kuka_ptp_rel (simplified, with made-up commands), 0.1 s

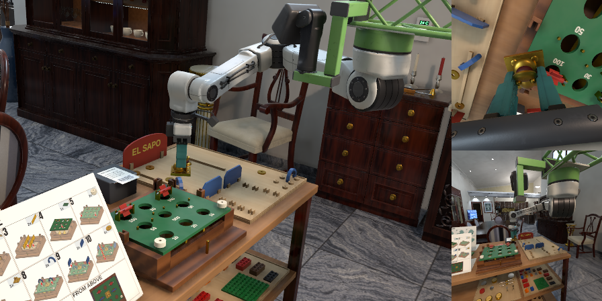R joints 26 96 -104 113 90 -75 50, 800 179 179, 0 0 -100, -59 81 0, 31. Torso joints 479. Base. Camera -2 1268 720, 48 -80 -35, -84 -54 8

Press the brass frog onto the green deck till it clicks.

PTP_REL {A1 -2.12, A2 -0.10, A3 0.08, A4 -0.10, A5 -0.11, A6 -0.20, A7 6.15}
GRIP(17.9)
